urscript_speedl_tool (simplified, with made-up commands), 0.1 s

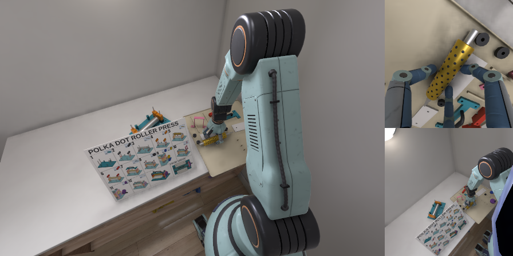R 122 701 441, 1 100 -1, -40 1 92, 53, tips 0 -36 146, 30 17 145, -29 17 145. Base. Head -26 54. Camera 732, 0 81 58, 100 0 0

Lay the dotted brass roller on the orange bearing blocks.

speedl(in_tool([0.000, 0.000, 0.020, 0.00, 0.00, 0.00]), a=5)
rq_move(143)
set_thumb([0.000, 0.000, 0.000])
set_index([0.000, 0.000, 0.000])
set_middle([0.000, 0.000, 0.000])
set_base([0.000, 0.000, 0.00])
set_head([0.00, 0.00])
